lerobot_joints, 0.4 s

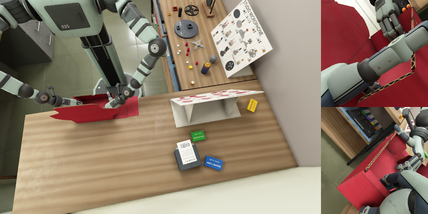R joints 98 36 27 106 0 -6 -113, 382 -149 831, -1 -5 -100, 10 99 -5, 30, tips 13 30 105, 18 72 105, 3 72 105, -10 70 102. L joints 66 38 58 91 -11 -6 -102, 430 37 813, -2 -40 -91, -51 79 -34, 41, tips 101 2 36, 18 -52 105, 3 -51 105, -15 -55 101. Torso joints 825. Base. Camera 830 279 1754, -36 8 -93, 19 98 2
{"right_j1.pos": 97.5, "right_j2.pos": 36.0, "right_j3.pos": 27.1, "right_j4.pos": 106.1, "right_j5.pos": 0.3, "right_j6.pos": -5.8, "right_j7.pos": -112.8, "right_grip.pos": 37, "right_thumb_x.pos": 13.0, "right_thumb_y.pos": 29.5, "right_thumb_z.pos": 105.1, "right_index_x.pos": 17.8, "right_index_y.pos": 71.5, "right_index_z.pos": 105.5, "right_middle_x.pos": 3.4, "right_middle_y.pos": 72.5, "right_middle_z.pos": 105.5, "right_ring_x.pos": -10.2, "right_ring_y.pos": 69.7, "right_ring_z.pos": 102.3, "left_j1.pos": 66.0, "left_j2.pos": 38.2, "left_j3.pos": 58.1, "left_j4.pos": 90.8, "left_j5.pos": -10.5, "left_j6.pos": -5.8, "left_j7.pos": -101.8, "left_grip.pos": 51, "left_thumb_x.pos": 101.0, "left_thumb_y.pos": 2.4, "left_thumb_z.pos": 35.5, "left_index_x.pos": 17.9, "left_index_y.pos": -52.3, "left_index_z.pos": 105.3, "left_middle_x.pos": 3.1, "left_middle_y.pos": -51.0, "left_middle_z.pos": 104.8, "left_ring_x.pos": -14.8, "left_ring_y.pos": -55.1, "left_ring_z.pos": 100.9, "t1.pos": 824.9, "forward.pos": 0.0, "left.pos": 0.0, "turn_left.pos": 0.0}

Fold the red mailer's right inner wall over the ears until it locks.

{"right_j1.pos": 97.5, "right_j2.pos": 35.9, "right_j3.pos": 27.2, "right_j4.pos": 106.0, "right_j5.pos": 0.4, "right_j6.pos": -5.9, "right_j7.pos": -112.6, "right_grip.pos": 0, "right_thumb_x.pos": 17.0, "right_thumb_y.pos": 59.2, "right_thumb_z.pos": 88.8, "right_index_x.pos": 17.0, "right_index_y.pos": 51.5, "right_index_z.pos": 102.2, "right_middle_x.pos": 3.4, "right_middle_y.pos": 60.4, "right_middle_z.pos": 103.5, "right_ring_x.pos": -10.2, "right_ring_y.pos": 62.6, "right_ring_z.pos": 101.2, "left_j1.pos": 65.2, "left_j2.pos": 37.8, "left_j3.pos": 58.0, "left_j4.pos": 89.5, "left_j5.pos": -10.7, "left_j6.pos": -6.2, "left_j7.pos": -101.7, "left_grip.pos": 53, "left_thumb_x.pos": 99.7, "left_thumb_y.pos": 5.6, "left_thumb_z.pos": 38.6, "left_index_x.pos": 17.2, "left_index_y.pos": -51.9, "left_index_z.pos": 105.1, "left_middle_x.pos": 3.0, "left_middle_y.pos": -50.8, "left_middle_z.pos": 105.3, "left_ring_x.pos": -14.6, "left_ring_y.pos": -54.9, "left_ring_z.pos": 100.9, "t1.pos": 824.3, "forward.pos": 0.1, "left.pos": 0.0, "turn_left.pos": 0.0}
